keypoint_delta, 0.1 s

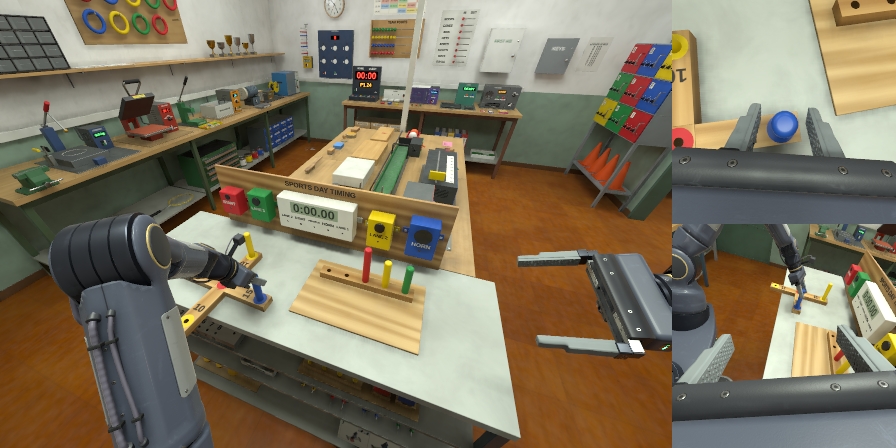R 291 304 236, -88 35 30, 20 -30 93, 110. L -253 612 551, 34 81 48, 82 0 -58, 48. Base. Camera 734, 0 59 81, 100 0 0

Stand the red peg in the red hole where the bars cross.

R500500499500500499500499499 L512460503503500496505500499 B500500500
